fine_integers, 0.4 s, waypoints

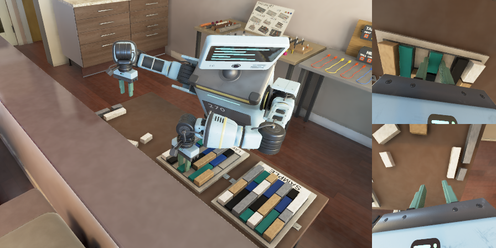R 364 -437 166, 0 1 -100, 0 -100 -1, 41. L 533 -7 30, 0 0 -100, -28 -96 0, 27. Base. Camera 1289 375 842, -73 -37 -58, -49 87 6
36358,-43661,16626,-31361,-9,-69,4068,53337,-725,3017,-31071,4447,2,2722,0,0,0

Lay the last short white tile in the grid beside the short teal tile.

36414,-43597,16613,-31401,-48,-24,4068,53477,-750,2928,-31065,4588,23,4022,-23,-20,-2
